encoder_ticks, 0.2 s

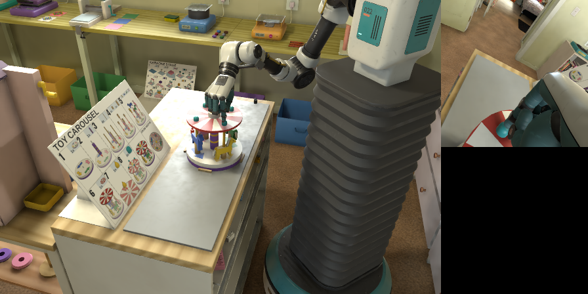R joints 3 19 123 43 -78 -15, 442 -192 995, 13 20 -97, 82 53 22, 0, tips 21 44 80, 18 45 123, 6 43 74, -10 40 67, -22 38 60. Torso joints 449. Base. Camera 986 741 1652, -41 -71 -58, -87 50 0
2081,2264,3450,2541,1158,1877,0,21,44,80,18,45,123,6,43,74,-10,40,67,-22,38,60,449,0,0,2048

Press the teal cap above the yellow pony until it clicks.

2073,2256,3430,2535,1161,1862,0,21,44,80,17,51,125,6,43,74,-10,40,67,-22,38,60,449,0,0,2048
